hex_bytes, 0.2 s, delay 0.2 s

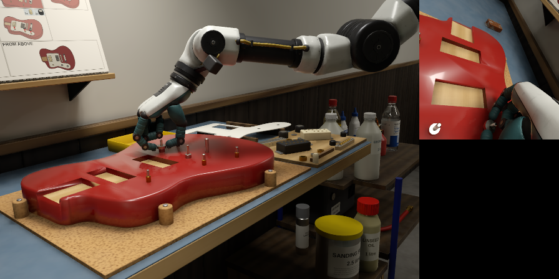R -104 206 761, 0 100 0, -95 0 -32, 8, tips 19 31 105, 18 63 108, 6 44 70, -10 41 63, -21 40 56. Base. Camera 258, -1 24 97, 100 4 0

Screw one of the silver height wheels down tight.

800800800800800800F7C7CD81D8048237D4803800800800800800800800800800800800800
